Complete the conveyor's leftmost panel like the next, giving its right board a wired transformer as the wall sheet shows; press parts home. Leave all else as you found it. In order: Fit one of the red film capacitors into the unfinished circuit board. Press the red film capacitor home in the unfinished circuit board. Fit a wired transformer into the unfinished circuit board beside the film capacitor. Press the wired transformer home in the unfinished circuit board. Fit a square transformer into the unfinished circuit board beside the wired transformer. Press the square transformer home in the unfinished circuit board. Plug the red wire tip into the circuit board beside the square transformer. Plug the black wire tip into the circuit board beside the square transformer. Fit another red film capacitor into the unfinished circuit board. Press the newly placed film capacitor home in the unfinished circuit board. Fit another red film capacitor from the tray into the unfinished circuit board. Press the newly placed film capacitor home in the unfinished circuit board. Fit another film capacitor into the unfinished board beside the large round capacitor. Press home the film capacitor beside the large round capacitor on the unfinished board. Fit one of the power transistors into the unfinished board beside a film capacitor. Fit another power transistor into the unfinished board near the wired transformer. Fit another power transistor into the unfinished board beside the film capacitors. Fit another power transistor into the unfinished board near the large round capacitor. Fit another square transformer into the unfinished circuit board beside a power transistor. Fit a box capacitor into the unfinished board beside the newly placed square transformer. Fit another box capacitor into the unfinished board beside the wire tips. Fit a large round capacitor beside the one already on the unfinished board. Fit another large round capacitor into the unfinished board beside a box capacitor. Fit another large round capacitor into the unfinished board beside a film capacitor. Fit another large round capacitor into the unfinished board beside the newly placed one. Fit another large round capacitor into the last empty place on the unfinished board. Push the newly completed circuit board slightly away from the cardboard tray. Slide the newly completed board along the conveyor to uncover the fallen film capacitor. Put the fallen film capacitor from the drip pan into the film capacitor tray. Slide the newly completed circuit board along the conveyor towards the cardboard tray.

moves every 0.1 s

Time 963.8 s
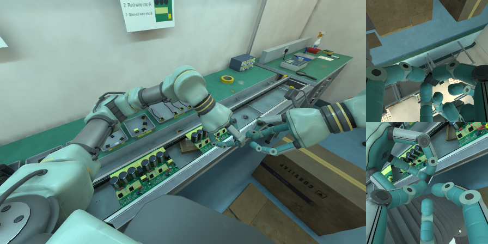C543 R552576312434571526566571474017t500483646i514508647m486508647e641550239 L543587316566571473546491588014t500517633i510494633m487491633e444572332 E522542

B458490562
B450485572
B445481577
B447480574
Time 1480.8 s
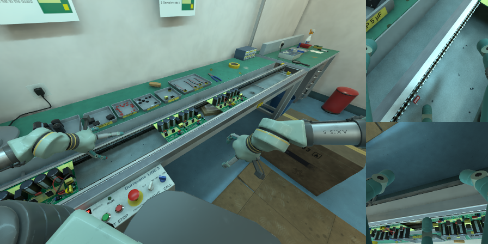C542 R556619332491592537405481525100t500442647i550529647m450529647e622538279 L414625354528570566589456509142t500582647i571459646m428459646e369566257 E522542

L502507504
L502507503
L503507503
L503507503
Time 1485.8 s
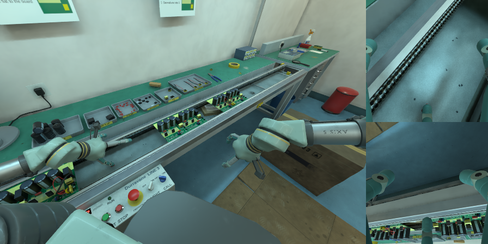C542 R556619332491592537405481525100t500442647i550529647m450529647e622538279 L423631349528570566589456509142t500582647i571459646m429459647e370572259 E522542

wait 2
L505504499
L507504497m498499498
L508503495
L508503495
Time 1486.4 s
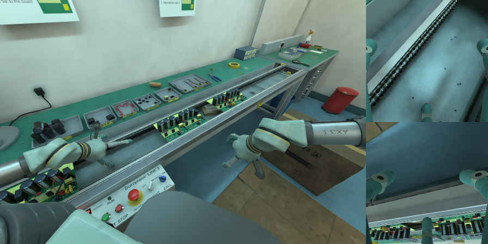C542 R556619332491592537405481525100t500442647i550529647m450529647e622538279 L424632348528570566589456509142t500582647i571459646m430459647e370572258 E522542

L507500496m496498498
L506497499
L505491500m498499499
L504485501m501501501
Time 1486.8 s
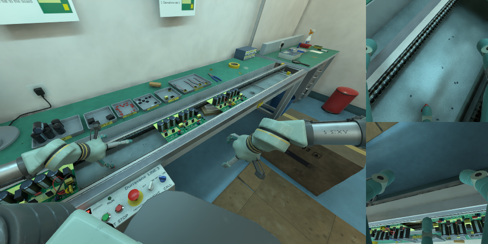C542 R556619332491592537405481525100t500442647i550529647m450529647e622538279 L425630347528570566589456509142t500582647i571459646m427457645e370572257 E522542

L503478498499500501500m502502502
L501475496496501503500
L501482492491502506500m502501501
L501493491485503509500
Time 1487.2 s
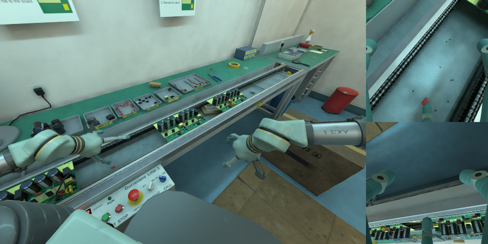C542 R556619332491592537405481525100t500442647i550529647m450529647e622538279 L424621345526574563590459511142t500582647i571459646m428459647e369565257 E522542

L502501490482503510500
L503504491481503510500e500485513
L503504491480503510500e501492514
L502504490480503511500e502493516
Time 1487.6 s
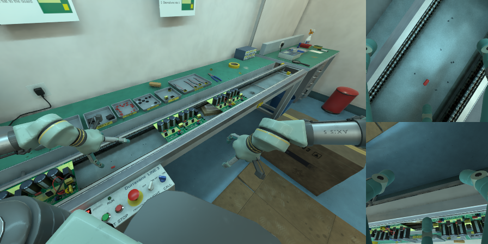C542 R556619332491592537405481525100t500442647i550529647m450529647e622538279 L424622342519587546595471515142t500582647i571459646m429459647e369559268 E522542

L502503490480503511500
L502503490481503510500
L503503490481503509500
L502503490481503509500
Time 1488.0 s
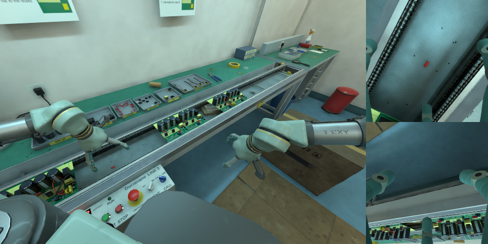C542 R556619331491592537405481525100t500442647i550529647m450529647e622538279 L423623336508598519598489516142t500582647i571459646m429459647e372556280 E522542

L502503492483503508500
L502503495487502506500
L502502497
L502501499497501502500
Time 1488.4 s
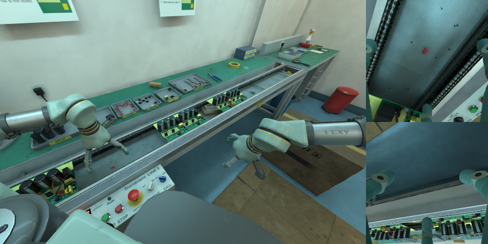C542 R556619331491592537405481525100t500442647i550529647m450529647e622538279 L423624333500600501599499514142t500582647i571459646m429459647e375556288 E522542

hold
hold
R502502501
L502501501
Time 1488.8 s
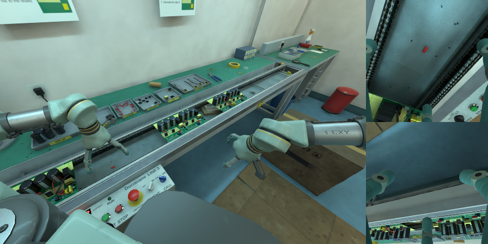C542 R556619331491592537405481524100t500442647i550529647m450529647e622538279 L423624333499600501599500513142t500582647i571459646m429459647e376556289 E522542

hold
hold
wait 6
Lt500496500i496502500m504502500
L502502501t500488500i489506500m510506500
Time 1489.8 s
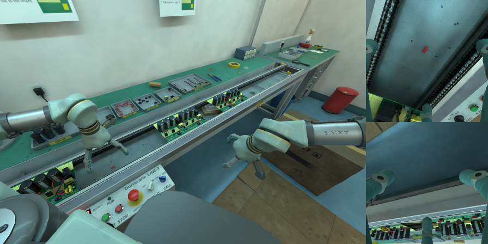C542 R556619331491592537405481525100t500442647i550529647m450529647e622538279 L423624333499600501599500513142t500581647i570460647m430460647e376556289 E522542

L501503500500505500500m510506500
L501504500500510500500t500490500i490506500m509505500
L501504500500509500500t500494500i490506500m509505500
L502504501t500494500i490506500m509505500
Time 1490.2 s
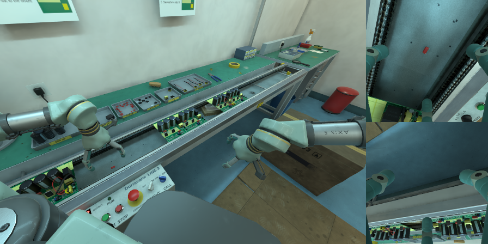C542 R556619331491592537405481525100t500442647i550529647m450529647e622538279 L423625333500600501600500504115t500567647i555468647m444467647e375556288 E522542

L502504500t500495500i490506500m509505500
L502504500t500494500i490506500m509505500
L502504500t500493500i490506500m509505500
L501504500t500492500i490506500m510506500
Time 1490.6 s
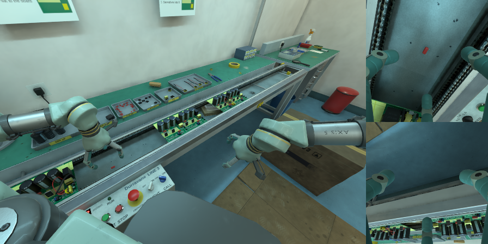C542 R556619331491592537405481525100t500442647i550529647m450529647e622538279 L423626332500600501600500504092t500559647i544475647m454473647e375556288 E522542

L501504501t500492499i490506495m510506499
L501504501t500491500i490506492m510506495
L502505501t500491500i489506488m510506491
L502505500t500491500i490506490m511506487
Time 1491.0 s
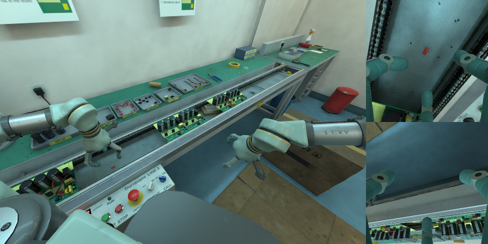C542 R556619331491592537405481525100t500442647i550529647m450529647e622538279 L422627332500600501600500504065t500549647i530483637m467481641e375556288 E522542

L502505500t500489494i490505493m510506490
L502505500t500488490i491505497m509505494
L501505500t500488487i491505499m509505498
L501505500t500488490i495503499m510506499
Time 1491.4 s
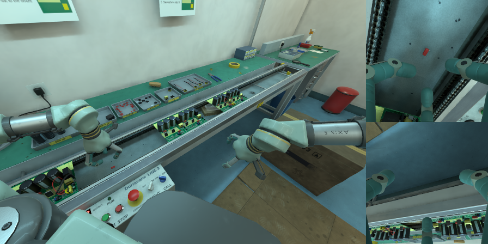C542 R556619331491592537405481525100t500442647i550529647m450529647e622538279 L422629332500600501600500504039t500534636i520488633m478487633e375556288 E522542

L501505500t500491495i495503500m505503500
L502505500t500493498m505503500
L502505501t500495500m502501500
L502505501t500495500
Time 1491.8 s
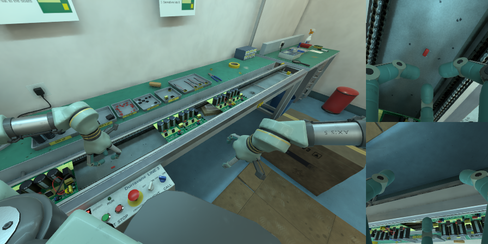C542 R556619331491592537405481525100t500442647i550529647m450529647e622538279 L422630332500600501600500504026t500525633i516490633m483490633e375556288 E522542

L502505501t500494500
L502505500t500496499i497502498m503502498
L502506501t500492496i490506493m510506493
L502506501t500499499i498501499m502501499
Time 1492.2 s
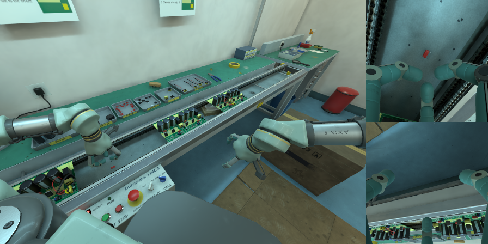C542 R556619331491592537405481525100t500442647i550529647m450529647e622538279 L422632332500600501600500504013t500518631i511493629m489493629e375556288 E522542

L502506501t500494497i493504496m507504496
L502505500t500501502i506497504m494497504
L502505500m495497503
L502506500
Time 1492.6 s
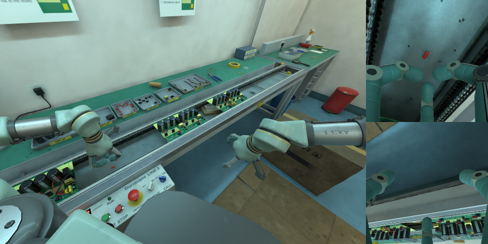C542 R556619331491592537405481525100t500442647i550529647m450529647e622538279 L422634332500600501600500504018t500518632i514492632m486492632e376557289 E522542

L502506501
L502506501
L502506501
L502506500
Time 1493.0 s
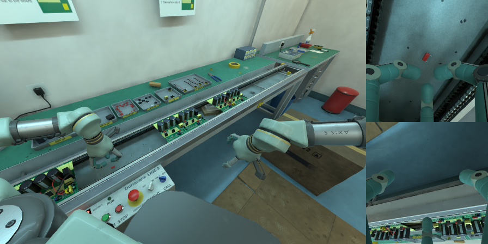C542 R556619331491592537405481525100t500442647i550529647m450529647e622538279 L422636332500600501600500504020t500518632i516491633m484491632e376557289 E522542

L502506500
L502506500
L502506501
L502506501
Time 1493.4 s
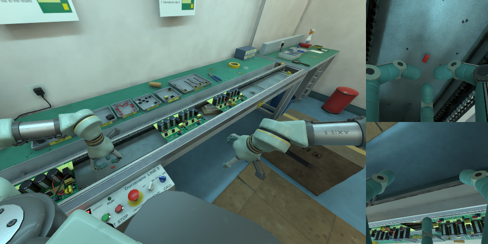C542 R556619331491592537405481525100t500442647i550529647m450529647e622538279 L422638332500600501600500504021t500518632i516491633m484491632e376557290 E522542

L502506501
L502506500
L502506500
L502506500
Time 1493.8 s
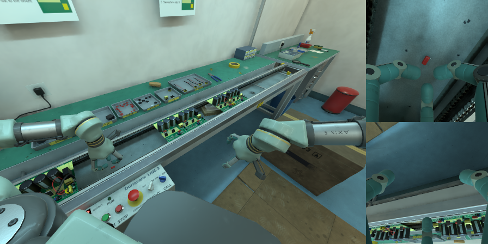C542 R556619331491592537405481525100t500442647i550529647m450529647e622538279 L422639332500600501600500504021t500518632i516491633m484491632e376557290 E522542

hold
L502503501
hold
hold
hold
